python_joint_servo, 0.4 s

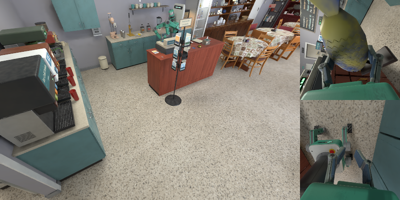R joints 80 9 23 117 -148 -42 -22, 221 -197 621, 0 0 -100, -26 -96 0, 28. L joints 123 -15 18 138 -157 -95 -52, 471 168 983, 97 0 -23, -18 -62 -76, 83. Torso joints 347. Base. Camera 2443 3044 2044, -36 -64 -68, -87 49 -1
right.servo_j([1.393, 0.158, 0.395, 2.038, -2.586, -0.739, -0.392])
right.gripper.move(0.028)
left.servo_j([2.141, -0.257, 0.314, 2.403, -2.744, -1.652, -0.912])
left.gripper.move(0.083)
torso.move(0.347)
base.move(0.000, 0.000, 0.000)

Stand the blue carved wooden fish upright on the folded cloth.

right.servo_j([1.394, 0.158, 0.394, 2.037, -2.586, -0.738, -0.393])
left.servo_j([2.142, -0.257, 0.314, 2.403, -2.744, -1.651, -0.913])
left.gripper.move(0.073)
base.move(0.093, -0.002, -0.001)
